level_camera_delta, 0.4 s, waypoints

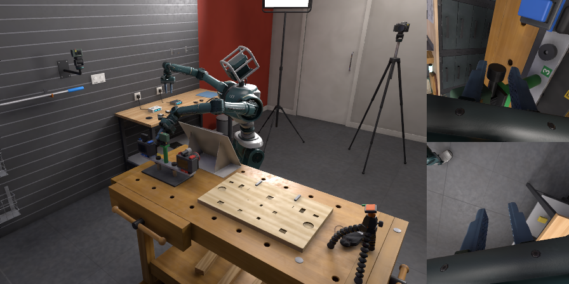R -368 631 2456, 0 100 0, -100 0 9, 30. L -336 742 1731, -47 64 -61, 40 77 50, 31. Base. Camera 969, 0 40 92, 100 1 0

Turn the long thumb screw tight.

R500501500501501500500 L488508484500500500500
